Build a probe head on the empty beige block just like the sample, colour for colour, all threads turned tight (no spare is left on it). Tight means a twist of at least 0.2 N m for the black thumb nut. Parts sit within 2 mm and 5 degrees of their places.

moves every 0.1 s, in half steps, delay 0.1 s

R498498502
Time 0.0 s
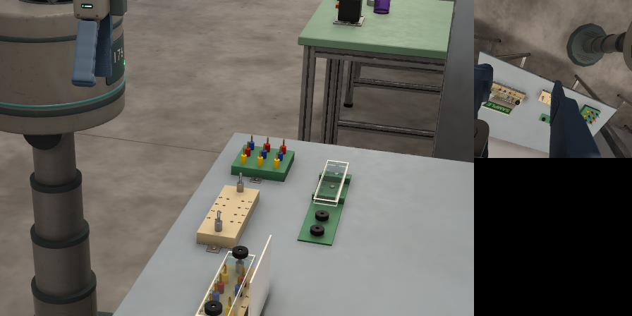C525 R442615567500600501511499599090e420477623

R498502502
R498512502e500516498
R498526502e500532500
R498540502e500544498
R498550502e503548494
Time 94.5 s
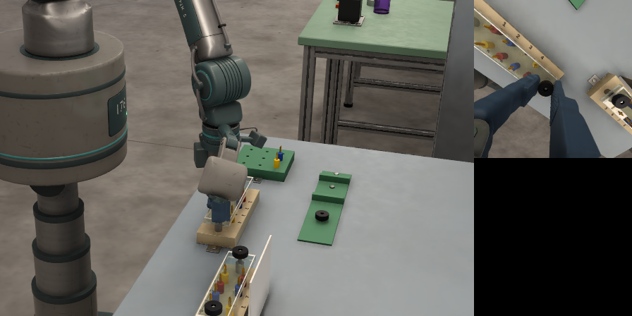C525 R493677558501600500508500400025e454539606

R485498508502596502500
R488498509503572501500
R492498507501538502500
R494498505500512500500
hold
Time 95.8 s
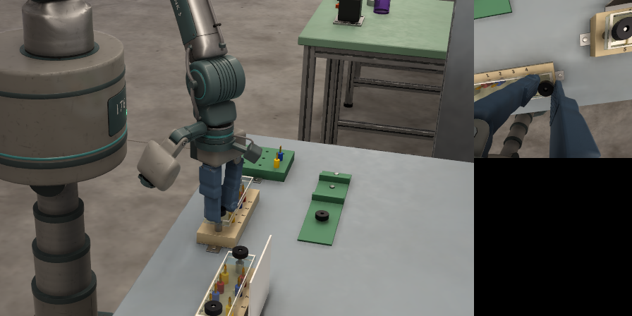C525 R491677559501600500437500423025e454538606

hold
R497498503500496500500
R497494503500480500500
R497490500500460500500
R502490496498430501500
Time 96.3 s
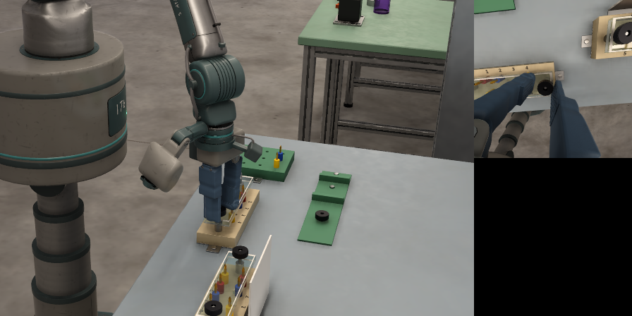C525 R491677559501600500444500417033e453538606

R510494497498404501500
R513498501499392503500
R513498504500388500500
R512496506500388500500
R511496506498388500500
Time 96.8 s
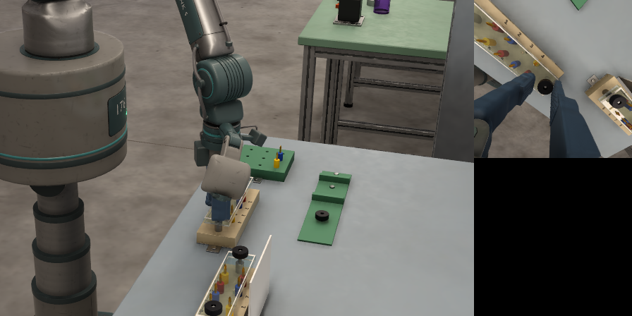C525 R494676558500600500532500405033e455539606

R510496511498388499500
R508496513500388500500
R505496514500390500500
R502498515498390501500
R499498517498388501500
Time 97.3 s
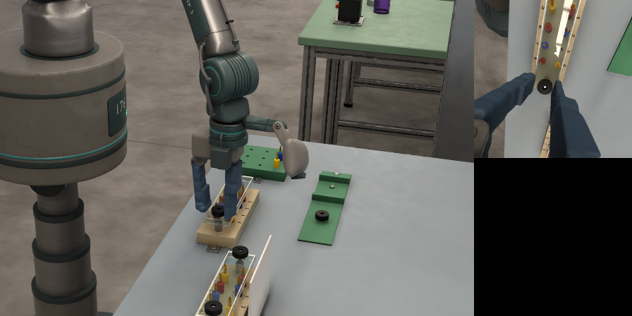C525 R496676561500600500598500479033e456538608

R496496519500388500500
R492496515500388500500
R489498513499388502500
R489498512499388502500
R488496511500388500500
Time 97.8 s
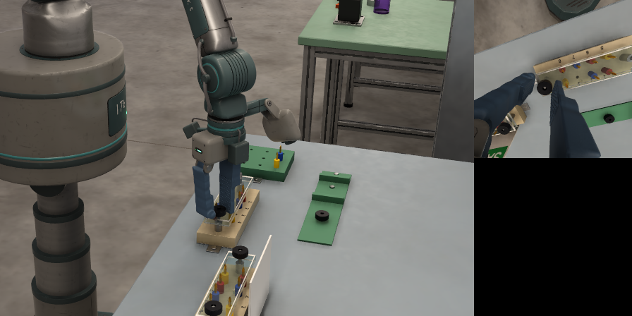C525 R495676564500600499567500574033e456537609

R486496508501390502500
R483498506499390503500
R484498501498388502500
R484496498500388500500
R485496495500388500500
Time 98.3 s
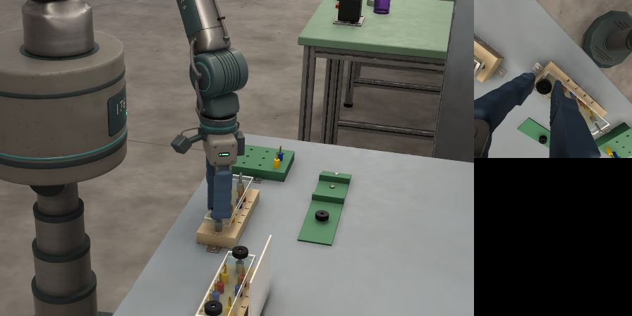C525 R492676565500600500470501595033e455535609

R485498494499388502500
R489498492498388503500
R491498490499388501500
R494498490498388501500
R496498489498392501500
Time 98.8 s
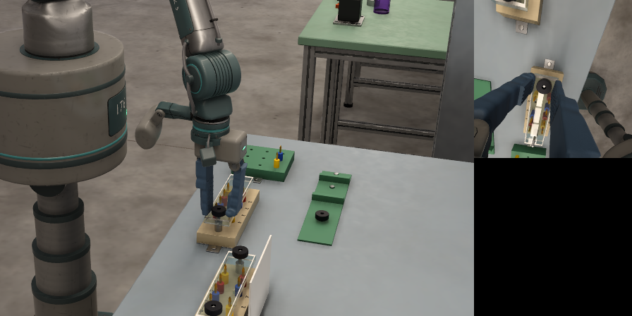C525 R489676562501600500403501522033e453535608

R503500492498412500500
R504502494498440500490
R502502499500468502500
hold
hold
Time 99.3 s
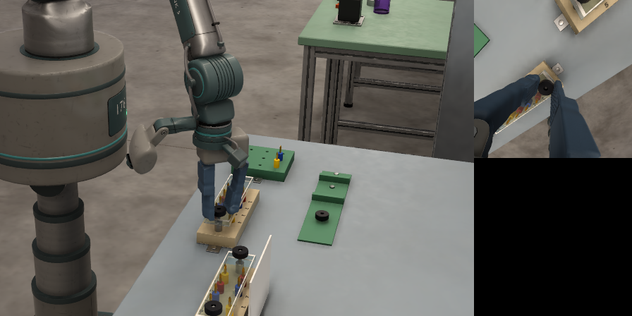C525 R490677560500600500407500463025e453537606

R497498503498504499500
R496498505498528499497
R496498509501558498500
R497498511501586498500
R498498514502606498500
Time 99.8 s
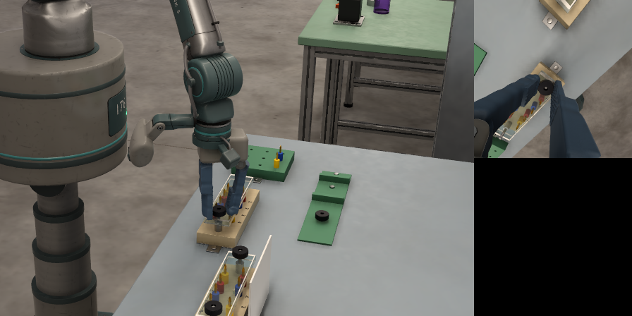C525 R490677561500600500400500491025e453537607

R500498514502616498500
R503498514502618498500
R505498511502618499500
R507498510503618498500
R509498508503618497500
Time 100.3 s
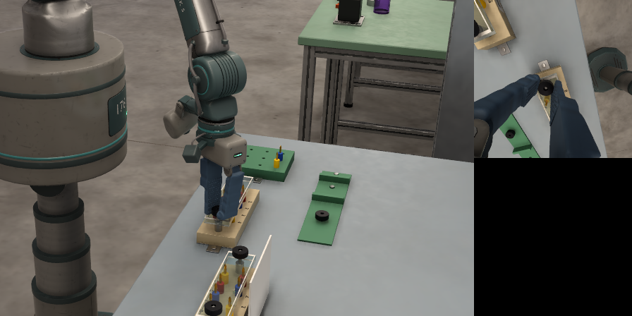C525 R491677564499600499444500583025e454536608

R509498505501614498500
R505498503501588498500
R504498502500558498500
R502498502500542498500
R500498502500538498500
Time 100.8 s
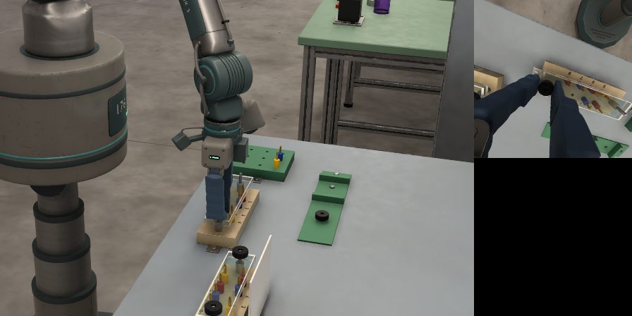C525 R493677564500600500522500598025e456537609

R500498502500538498500
R501498502499542498500
R502498499502568499500
R504498495502598499500
R504498492500614497500
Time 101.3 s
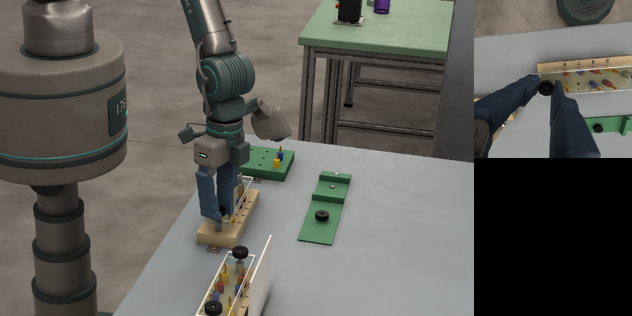C525 R495677564500600500566500575025e456537609

R502498491500614497500
R500498493500590500500
R497498497500560500500
R496498497498542498500
R496498500498538498500
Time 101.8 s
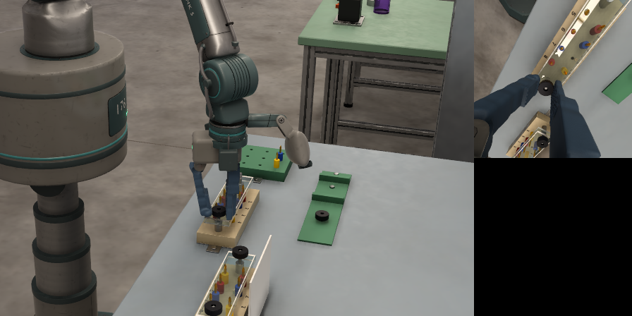C525 R496677562500600500600500504025e456539608

R496498498500538500500
R496498498500542500500
R493498497500568500500
R492498494500598500500
R489498494500614500500
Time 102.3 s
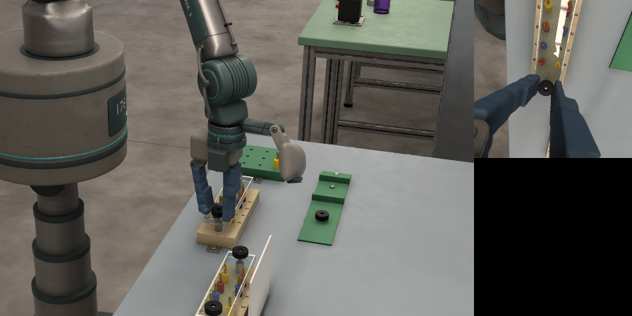C525 R495677560500600500589500455025e456539607

R487498494500616500500
R486498497500616500500
R484498499501618498500
R484498503501618498500
R483498504500616500500
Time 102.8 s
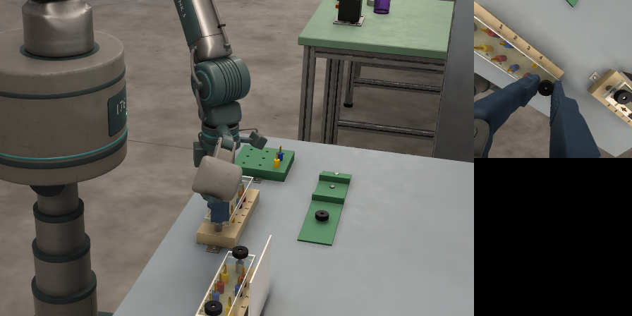C525 R493677558501600500502500400025e454539606

R487498507502600502500
R490498507503578501500
R492498506500546500500
hold
hold
